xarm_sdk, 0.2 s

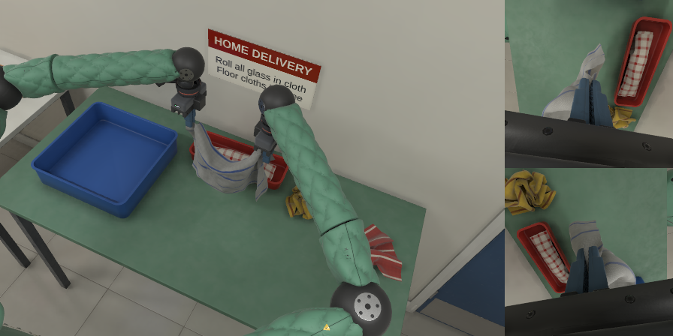R 833 -219 1256, 1 0 -100, -100 0 -1, 3. L 835 41 1257, 0 1 -100, 100 0 0, 3. Camera 115 -472 2140, 58 24 -78, 47 -88 8
right.set_servo_cartesian([833.4, -218.6, 1256.5, -179.7, 0.1, -90.1])
right.set_gripper_position(21)
left.set_servo_cartesian([835.0, 41.1, 1257.3, 180.0, -0.5, 90.1])
left.set_gripper_position(20)

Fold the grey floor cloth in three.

right.set_servo_cartesian([843.2, -221.9, 1227.6, -179.7, -0.3, -90.1])
right.set_gripper_position(26)
left.set_servo_cartesian([843.9, 45.9, 1228.6, 180.0, -0.1, 90.1])
left.set_gripper_position(24)
